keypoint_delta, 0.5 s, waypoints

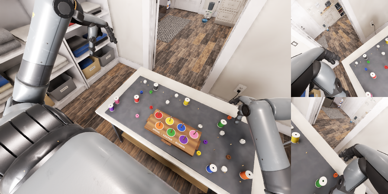R 451 540 319, 0 100 0, 30 0 95, 96, tips 17 -13 122, 29 106 123, 6 107 125, -13 40 67. L -173 276 472, 0 100 0, -55 0 -83, 96, tips 17 13 122, 29 -106 123, 6 -107 125, -13 -40 67. Camera 724, 0 80 61, 100 0 0

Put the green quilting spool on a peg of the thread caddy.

R503537499503500518493501483t500513502i499485501m500485500r500500501 L537518508511500518493498486t500487502i499515501m500515500r500500500
